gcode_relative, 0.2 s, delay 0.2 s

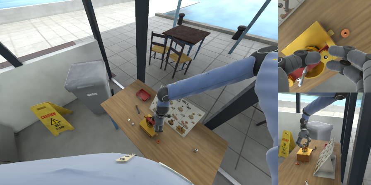R 467 -23 170, 0 1 -100, -94 -33 0, 11, tips 0 -19 158, 15 16 160, -15 14 159. Camera 131 18 957, 61 19 -77, 29 -96 0

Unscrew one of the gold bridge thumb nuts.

G91 G1 X-0.4 Y0.4 Z4.0 A-0.2 B0.2 C1.1 S0.0
